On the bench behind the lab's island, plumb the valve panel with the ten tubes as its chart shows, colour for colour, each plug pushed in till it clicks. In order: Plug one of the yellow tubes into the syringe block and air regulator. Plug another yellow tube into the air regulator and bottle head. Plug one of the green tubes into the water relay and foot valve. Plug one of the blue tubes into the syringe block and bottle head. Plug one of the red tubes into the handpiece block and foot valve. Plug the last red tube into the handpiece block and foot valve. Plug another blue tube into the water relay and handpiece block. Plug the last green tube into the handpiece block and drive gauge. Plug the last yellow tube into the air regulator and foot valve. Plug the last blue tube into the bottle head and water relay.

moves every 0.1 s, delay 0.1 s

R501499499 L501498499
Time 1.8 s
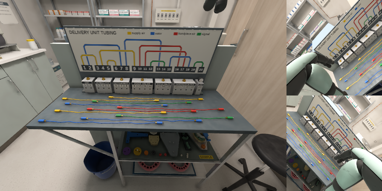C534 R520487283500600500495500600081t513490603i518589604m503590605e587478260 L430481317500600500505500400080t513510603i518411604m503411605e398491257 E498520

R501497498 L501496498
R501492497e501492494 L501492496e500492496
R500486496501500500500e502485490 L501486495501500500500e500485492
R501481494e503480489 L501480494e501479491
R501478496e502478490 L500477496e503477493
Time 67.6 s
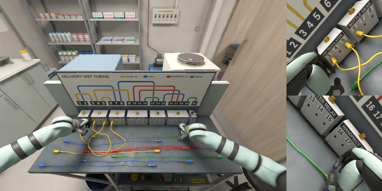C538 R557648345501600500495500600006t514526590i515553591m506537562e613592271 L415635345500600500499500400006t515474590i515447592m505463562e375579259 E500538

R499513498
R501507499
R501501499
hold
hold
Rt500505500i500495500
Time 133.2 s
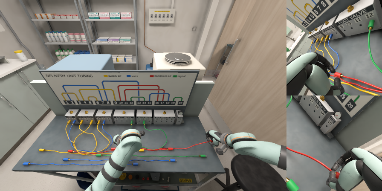C538 R589636328500600500490500599000t515532590i516545592m506537553e633559253 L469636322499600500582501443007t515474590i515447591m506464562e446621255 E500538

R472498499 L498499501500517499500e471498507
R471498499 L498498501500517500500
R470497499 L498498501500517500500
R471498499 L497498501500517499500
R470498499 L497498501500517499500
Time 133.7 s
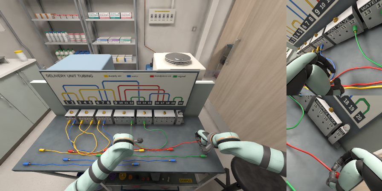C538 R573635328500600500490500599000t515532590i516545592m506537553e630569258 L468635323499600500559501419007t515474590i515447591m506464562e430619259 E500538

R470498499 L497498500499517499500e466485516
R471497499 L497498500499517500500
R471497499 L498498501500517500500
R471498499 L498498501500517499500
R471498499 L498498501500517499500
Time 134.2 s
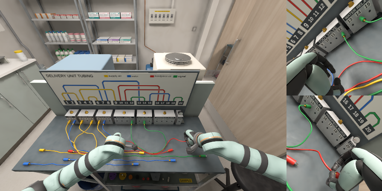C538 R557635328500600500490500599000t515532590i516545592m506537553e623581264 L468635324499600500529500404007t515474590i515447591m506464562e412611267 E500538

R471498499 L498498501500517499500e473479511
R471498499 L498498501500517499500
R471498499e481514516 L498498501500517500500
R473497499 L498498501500517500500
R477498499 L498498500500517499500
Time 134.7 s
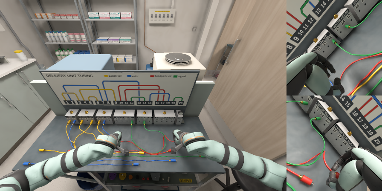C538 R542635328500600500490500599000t515532590i516545592m506537553e613591272 L467635325499600500496500400007t515474590i515447591m506464562e398601272 E500538

R481499499 L498498500500515499500
R486498499 L499498500499512500500
R490498499 L500498500500508500500
L500498500500504499500
R499498499 L500499499
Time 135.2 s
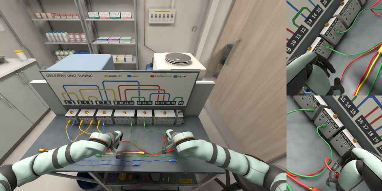C538 R533635328500600500490500599000t515532590i516545592m506537553e606596276 L466635325500600500473500404007t515474590i515447591m506464562e392593273 E500538

L500499499500500500500
hold
hold
hold
R501499499
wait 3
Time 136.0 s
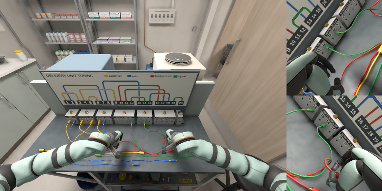C538 R534635328500600500490500599000t515532590i516545592m506537553e606596276 L466635325500600500473500404007t515474590i515447591m506464562e391593273 E500538

B500497500
B500488500
B500475500
B499463500
B499453500
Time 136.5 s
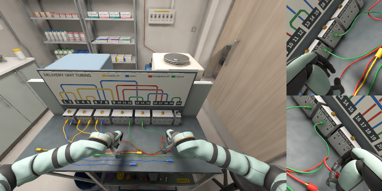C538 R535634328501600500490500599000t515532590i516545592m506537553e607596276 L468635325501600500473500404007t515474590i515447591m506464562e393593273 E500538

B500445500
B500440500
R499499500 B499439500
B499440500
B499444500
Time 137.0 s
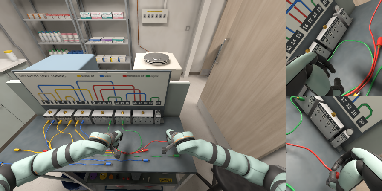C538 R533635328500600500490500599000t515532590i516545592m506537553e601596276 L466635325500600500473500404007t515474590i515447591m506464562e387593273 E500538

B499451500
B499460500
B500470500
B500483500
hold
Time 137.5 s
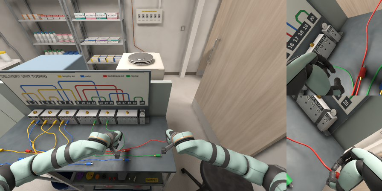C538 R532635328499600500490500599000t515532590i516545592m506537553e602596277 L465635325499600500473500404007t515474590i515447591m506464562e387593273 E500538

hold
hold
hold
hold
hold
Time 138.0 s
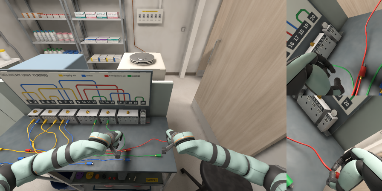C538 R534634328500600500490500599000t515532590i516545592m506537553e607596276 L467635325500600500473500404007t515474590i515447591m506464562e392593273 E500538

hold
hold
hold
hold
hold
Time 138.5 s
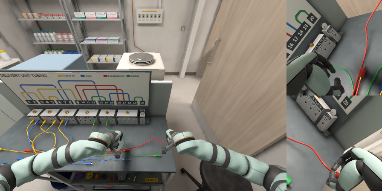C538 R534635328500600500490500599000t515532590i516545592m506537553e606596276 L466635325500600500473500404007t515474590i515447591m506464562e391593273 E500538

L501502498500497500500
L501506497500493500500
L501510495500489500500
L501514493500486500500
L501517492500484500500
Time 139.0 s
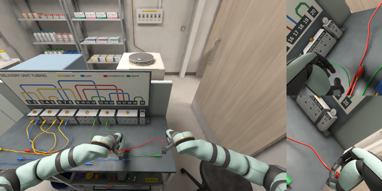C538 R534635328500600500490500599000t515532590i516545592m506537553e605596276 L466639324500600500486500401007t515474590i515447591m506464562e394597271 E500538

L501518492501484500500
L501517493501485501500
L500517495500488501500
L500516497500493500500
L500514498e501501499
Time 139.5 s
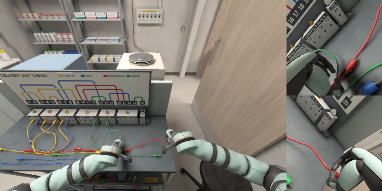C538 R534635328500600500490500599000t515532590i516545592m506537553e605596277 L467649321500600500512500401007t515474590i515447591m506464562e402608264 E500538

L499508499
hold
hold
Lt500500501
hold
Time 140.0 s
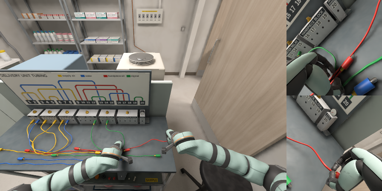C538 R534635328500600500490500599000t515532590i516545592m506537553e605596276 L467653321500600500513500401007t515474590i515447591m506464562e403608263 E500538

Li500501501
L499496499
L496490498
L492482498
L489474498
L488473498
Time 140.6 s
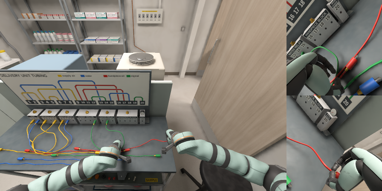C538 R534635328500600500490500599000t515532590i516545592m506537553e605596276 L465648321500600500513500401006t515475591i515448592m506464562e401607263 E500538

L490478497e492494501
L494486498e494495502
L498493499
hold
hold
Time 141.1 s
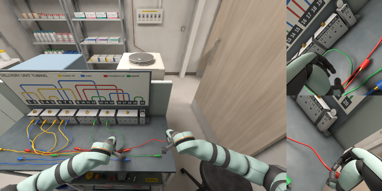C538 R534635328500600500490500599000t515532590i516545592m506537553e606596276 L461639320500600500513500401006t515475591i515448592m506464562e397604263 E500538

hold
hold
L492497500500501500500
L482495501500502500500
L470494501500504500500
L460494502500506500500
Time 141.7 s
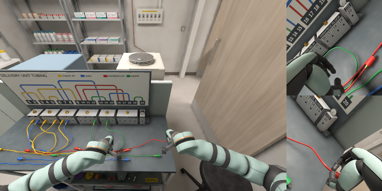C538 R533635328500600500490500599000t515532590i516545592m506537553e605596276 L455638320500600500510500401006t515475591i515448592m506464562e393602262 E500538

L454493503500507500500e460457487
L453495502500507500500e463454485
L453497502500507500500
L453498503500507500500
L453499503500507500500
